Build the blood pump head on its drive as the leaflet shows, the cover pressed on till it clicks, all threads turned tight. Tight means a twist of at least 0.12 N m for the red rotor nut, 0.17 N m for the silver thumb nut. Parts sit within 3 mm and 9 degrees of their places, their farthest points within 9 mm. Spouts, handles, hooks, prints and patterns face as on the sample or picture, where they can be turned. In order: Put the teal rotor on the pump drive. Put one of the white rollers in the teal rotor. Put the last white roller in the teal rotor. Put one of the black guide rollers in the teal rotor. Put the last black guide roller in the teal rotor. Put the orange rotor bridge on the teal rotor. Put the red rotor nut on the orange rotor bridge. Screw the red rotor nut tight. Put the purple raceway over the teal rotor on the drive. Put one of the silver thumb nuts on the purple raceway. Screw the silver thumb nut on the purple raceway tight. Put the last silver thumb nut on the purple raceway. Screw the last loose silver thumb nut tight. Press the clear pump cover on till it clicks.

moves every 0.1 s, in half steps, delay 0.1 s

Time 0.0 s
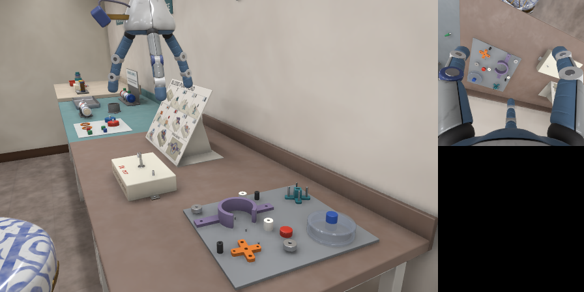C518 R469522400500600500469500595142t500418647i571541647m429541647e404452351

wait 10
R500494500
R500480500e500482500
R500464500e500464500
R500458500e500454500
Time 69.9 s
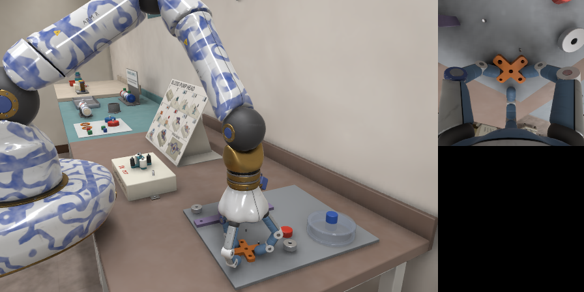C518 R509602385500600500552500415042t500471633i525514632m475515633e468479421

Rm499500500
hold
Rt500504500i498499501m503498500
Rt500506500i496498501m504497500
Rm505498500
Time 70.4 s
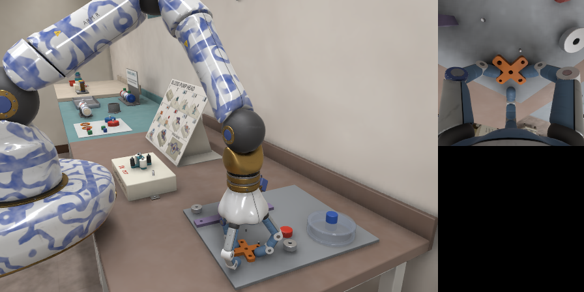C518 R509603385500600500552500415039t500473633i524514633m476514633e469479421

Rt500504500i495497500m505498500
Ri495497500m505498500
Rt500498500i500499499m504497500
Rm504497500
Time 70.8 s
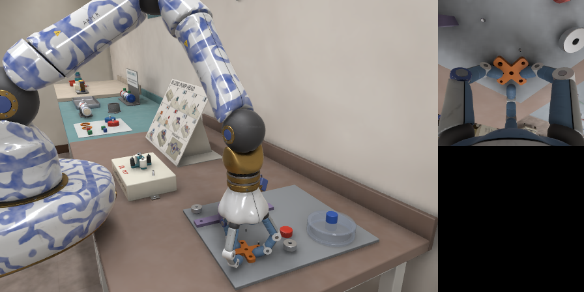C518 R509602385500600500552500415030t500476633i521513634m481511633e469479421

Rm504497500
Rm505497500
Rm505497500
Rm505497500
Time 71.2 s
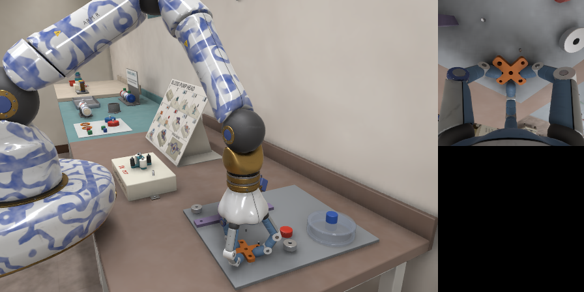C518 R509602385500600500552500415028t500474633i522512632m486508633e469479421

Rm505497500
Rm505497500
Rm505497500
Rm505497500
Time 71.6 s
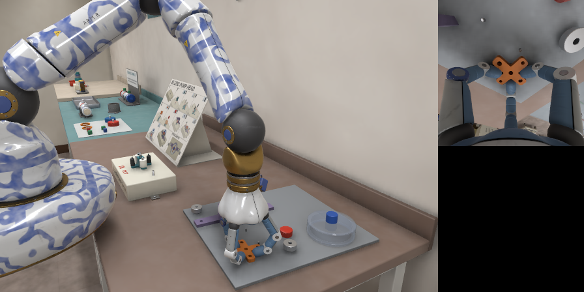C518 R509602385500600500552500415024t500474633i522512632m492505633e469479421

Rt500503499i498499499m502499498
Rt500505498i495498498m504498496
Rt500506498
Ri494497498
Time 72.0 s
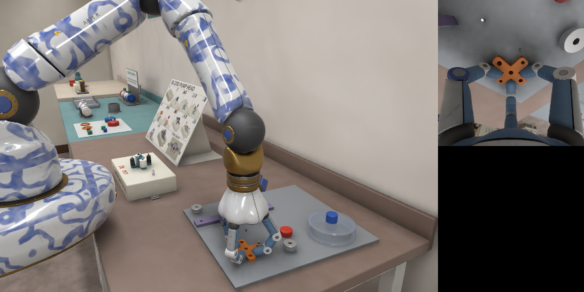C518 R509603385500600500552500415021t500476632i522512632m493504633e469479421

Rt500503499i496498498
hold
hold
R500486500
R497470504
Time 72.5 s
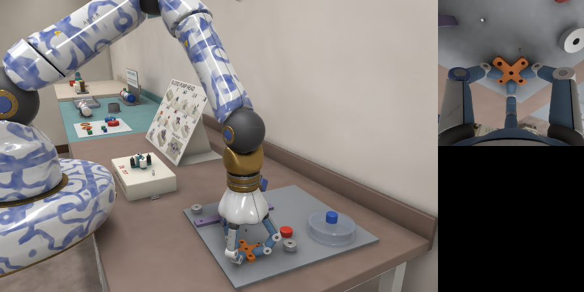C518 R509603385500600500552500415021t500476632i521512632m493504633e469479421

R482458521
R464454544501498502500
R447462566501496502500
R437474578500494500500t500503499i496498498m504497497
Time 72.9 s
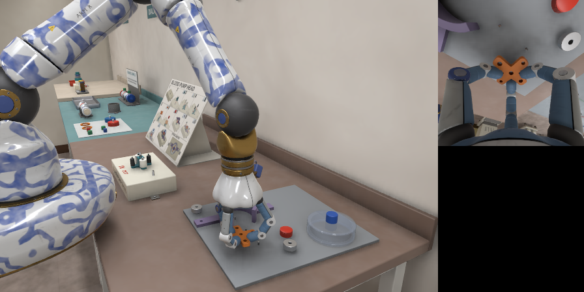C518 R505595389500600500553500415021t500476632i521512632m493504633e462472424

R432480586500494500500t500504499i495498498e426464539
R430482586501494502500
R430484586501494502500
R429482587t500504498
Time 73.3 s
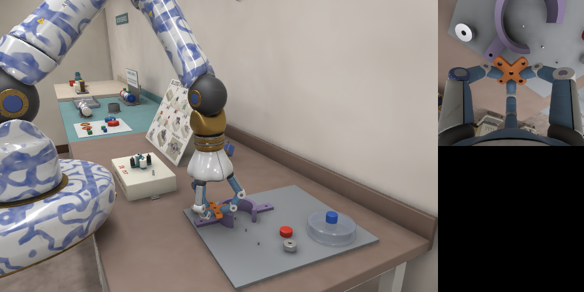C518 R492590407501600500556500417021t500477633i521512632m493505633e447464431

R430482586501496502500
R432484586501494502500
R430484586501494502500e420482520
R431482584500494500500
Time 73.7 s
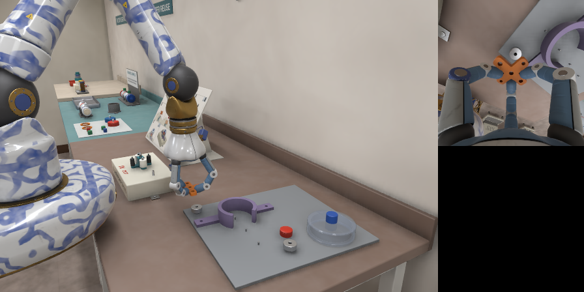C518 R477586425500600500559500420021t500477633i521513632m493505633e430458435

R432482586500494500500
R430482586501494502500
R430482586501494502500
R432482586501494502500
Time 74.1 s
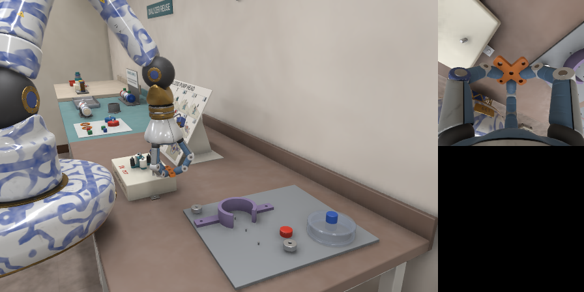C518 R462583443501600500563500422021t500477633i521513632m493505633e413455438

R430482586
R430482586501496502500e435506505
R434484585501494502500
R437488578501494502500
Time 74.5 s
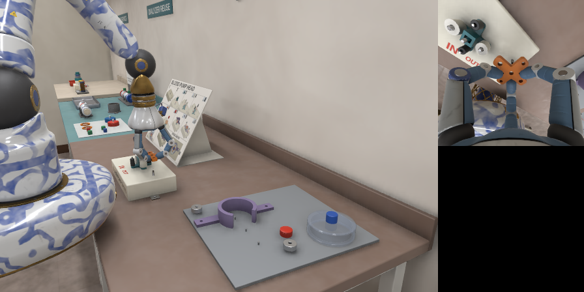C518 R448579461500600500565500424021t500477633i521513632m493505633e399455439

R455500556
R471512536502498499500
R489510517
R496504505
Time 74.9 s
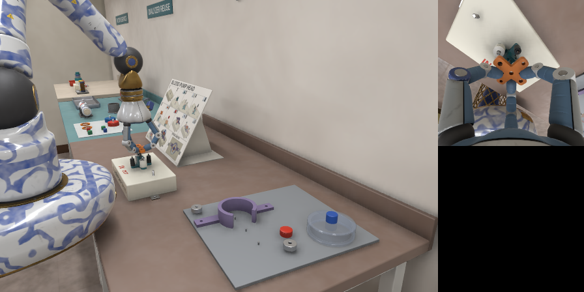C518 R438579474500600500568500426021t500477633i521513632m493505633e391458441

R499500498501500502500
hold
hold
R503502501497496504500
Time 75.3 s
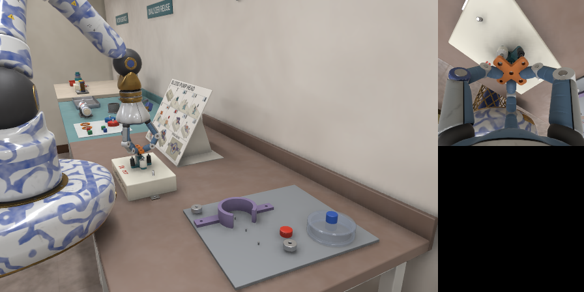C518 R437579474500600500568500426021t500477633i521513632m493505633e391458441

R504506503497494506500
R504508503498496505500
R500506500
R499506498
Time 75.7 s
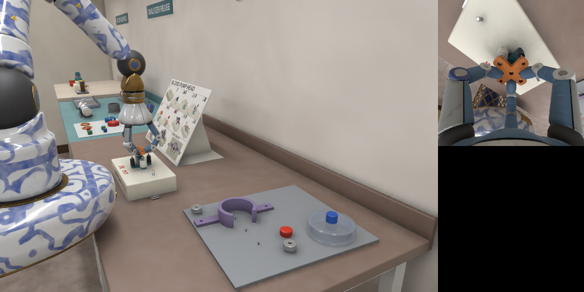C518 R438581475497600499570501428021t500477633i521513632m493505633e393459443

R500506500
R500506500
R500506500
hold
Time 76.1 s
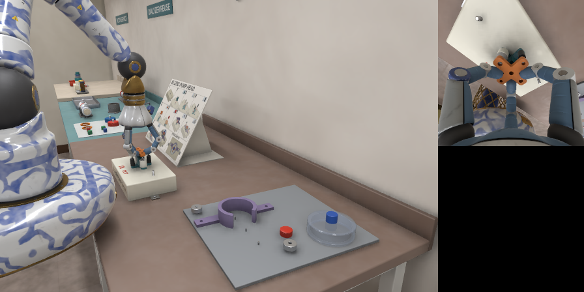C518 R438582475497600499570502428021t500477633i521513632m493505633e393460444

hold
hold
R500502500
R500504500500502500500
R502506499
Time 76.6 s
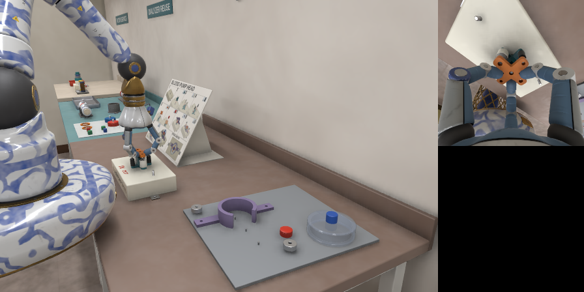C518 R438583475497600499570502428021t500477633i521513632m493505633e394460445

R502506499
R500506500
R500506500t500503498i496499498m504498497
R500504500500502500500
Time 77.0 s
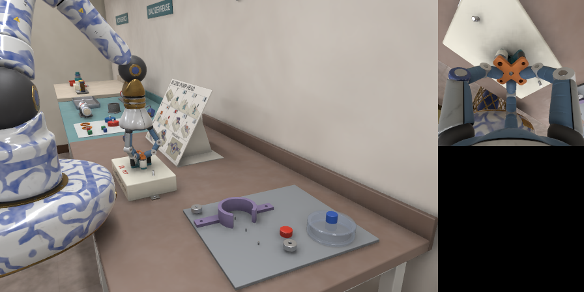C518 R438584475497600499569501428021t500477633i521513632m493505633e394461446

R500502500500504500500t500502499i497499499m503498498
R500502500500504500500t500501500i499499500m501499500
Rt500499500i501500500m499500500
R500500500t500498500m499501500
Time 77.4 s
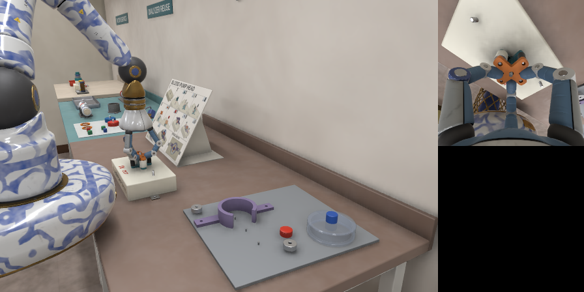C518 R438585475497600499568501426021t500477633i521513632m493505633e394462446

Rt500498500i502501500m498501500
Rt500497500i503501500m497502500
Rt500495500i506503500m493504500
Rt500496500m489506499
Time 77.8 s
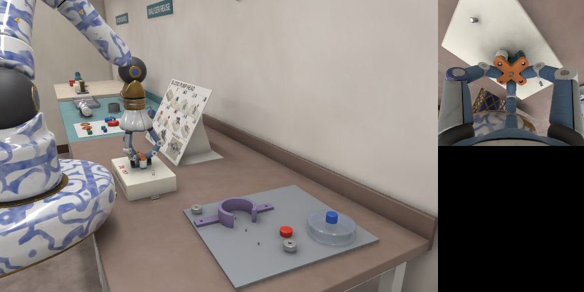C518 R438585475497600499567501426027t500474633i523514632m491506633e394462446

Rt500499500i502501500m487507499
Rt500502500i499499500m490505500
Ri497498500
Ri497498500
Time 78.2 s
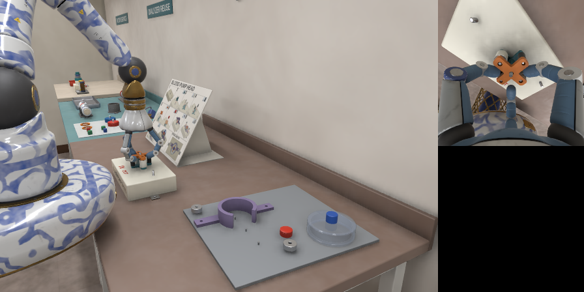C518 R438585475497600499567501426039t500472633i526515632m478513633e394462446

hold
hold
R500484500
R500466500
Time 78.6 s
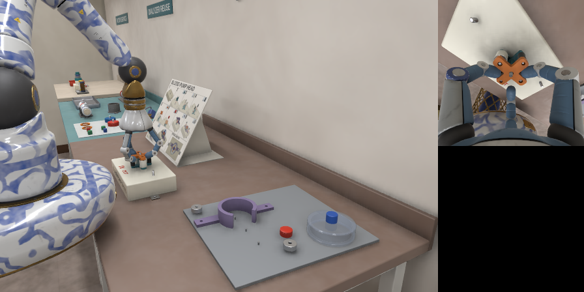C518 R438585475497600499567501426038t500473633i524514632m477513633e394462446

R499452498
R499446498
R500452500
R500464500e490490481
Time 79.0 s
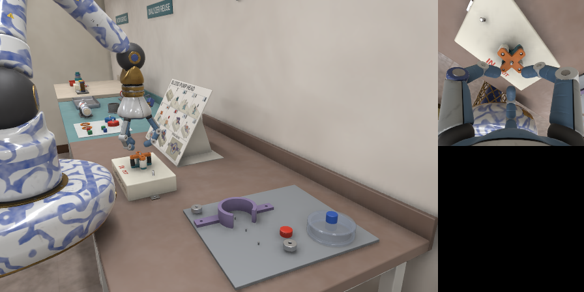C518 R437574475497600499567502426038t500473633i524514632m477513633e392457440

R501480502
hold
hold
hold
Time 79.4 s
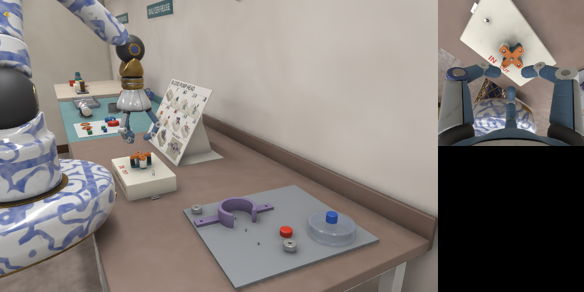C518 R438571475497600499567501426038t500473633i524514632m477513633e391456437

Ri500500501
Rt500494506i506503506m494503506
Rt500480512i520511514m480512514
Rt500460515i532518515m468519515
Rt500458509i537522509m463522509
Rt500466502m473515502
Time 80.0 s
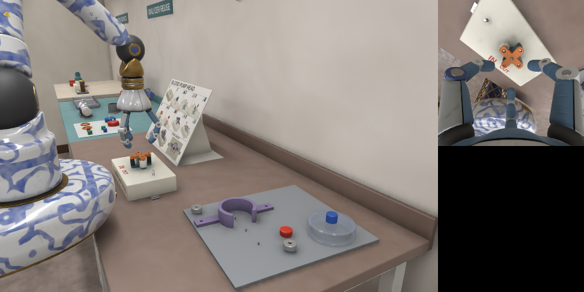C518 R438571475497600499567501426077t500454645i541523646m460524646e391456437

Rt500481498i518510498m482510498
hold
hold
R499488498
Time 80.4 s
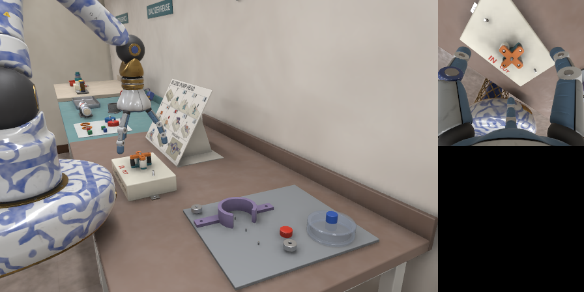C518 R438571475497600499567501426142t500419647i570540647m431540648e391456437

R499478498m499500499
R500482500501500497500
R500492500503492494500
R498498501502454495500
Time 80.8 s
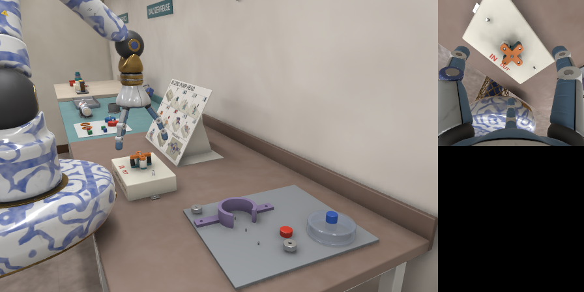C518 R438568475497600499567501426142t500418647i571540647m429541647e391454435

R499496498501414497500
R503496501500394500500
R502496499501388502500
R500496500500388500500e528488485
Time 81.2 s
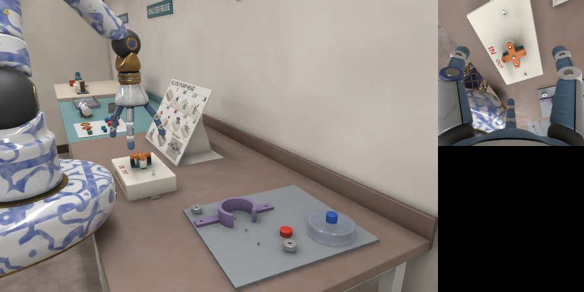C518 R438567475500600500595500469142t500418647i571540647m429541646e395451431

R500492500500396500500t500503500i498499499m503499500
R504480495500432500500t500508500i493496499m508496500
R517472489500468500500t500512500i490495500m511494500
R537482471500478500500t500511500i490495500m510494500
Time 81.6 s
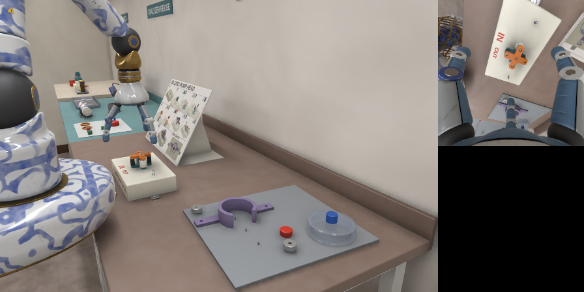C518 R438565475500600500593500537140t500422647i568539647m432539647e400449427

R556498457498472501500t500508500i490495500m510494500
R566510449498468501500t500506500i490494500m510494500
R568516448500466500500t500505500i490494500m510494500
R566518449500466500500t500505500i490494500m510494500
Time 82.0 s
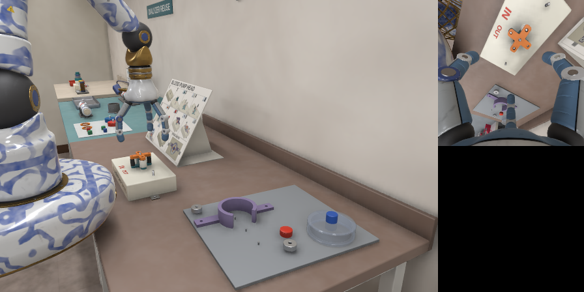C518 R448564467500600500584501555113t500434647i555532647m445532647e406447423

R568518448500466500500t500507500i490494500m510494500
R568518448499464498500t500508500i490494500m510494500
R566518449499464498500t500509500i490494500m510494500e533510512
R566518449499464498500t500509500i490494500m510494500
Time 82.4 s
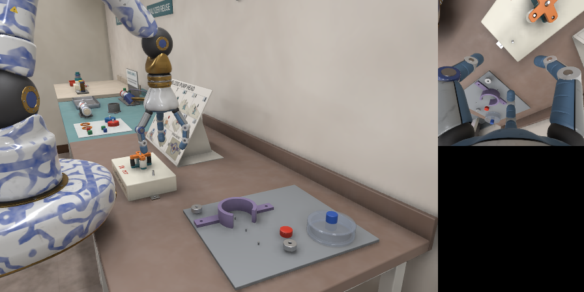C518 R462568456499600500567500574089t500442647i544525647m457525647e414448424

R567518451500466500500t500509500i489494500m511494500
R570518448500464500500t500508500i489494500m511494500
R568518448499464498500t500511500i489494500m511494500
R566516449499466498500t500512500i495497500m505497500
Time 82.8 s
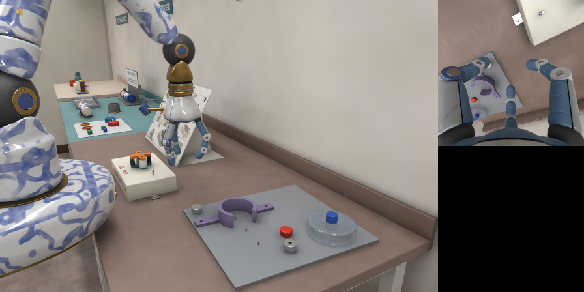C518 R477572445499600500546500589064t500453647i532518647m469518647e424451426

R566516449499466498500t500513500i495497500m505497500
R568518448500464500500t500513500i497498500
R568518448500464500500t500503498i494496498m506497498
R568518448499464498500t500509496i485492494m514492494e554522492
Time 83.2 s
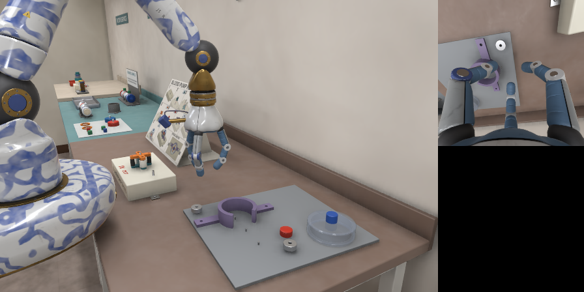C518 R491575434499600500522501598043t500468647i525514647m476514647e435454425

R568518448501464497500t500503499i498499499m502499499e553524490
R566516449502466499500t500510498i493496497m507496497
R566516449500466500500t500514496i488493494m512493494
R566518449499464498500t500499502i506503503m494504503
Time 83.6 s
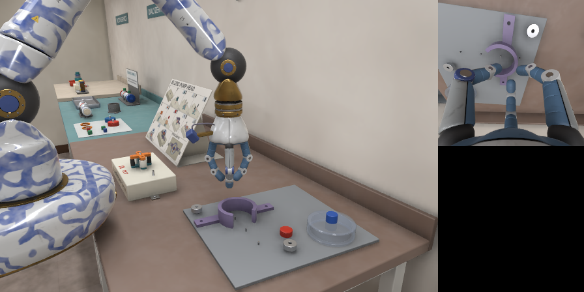C518 R505579423499600500496500600027t500475645i517510644m483510644e447459422

R566518449499464498500t500494503
R568516448499466498500i512507505
R568518448500466500500
R566520449502464499500m498501500
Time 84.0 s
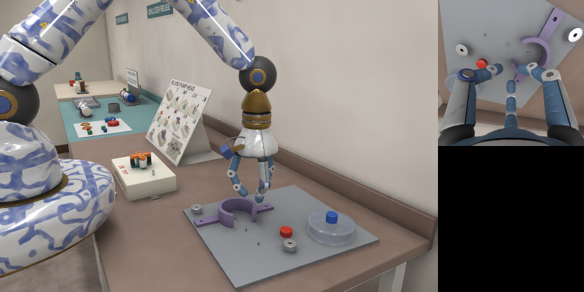C518 R519583413499600499471500596033t500474646i521512646m479512646e459466416

R561520452501466497500
R545522465501474497500
R528524481499484498500
R511518492499492498500
